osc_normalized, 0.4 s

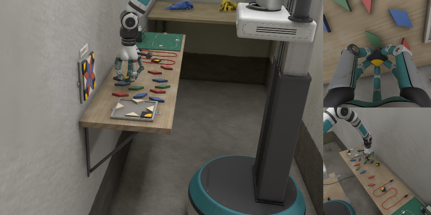R 606 168 56, 3 -3 -100, 93 37 2, 41, tips 0 -31 147, 29 -10 147, 15 21 146, -17 24 146, -24 -7 147. Base. Camera 238 1623 645, 13 -89 -44, -99 -16 4

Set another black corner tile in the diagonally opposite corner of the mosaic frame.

[-0.108, 0.631, -0.018, 0.008, -0.018, -0.469, 0.67, 0.000, 0.000, 0.000, 0.000, 0.000, 0.000, 0.000, 0.000, 0.000, 0.000, 0.000, 0.000, 0.000, 0.000, 0.000, 0.000, 0.000, 0.000]
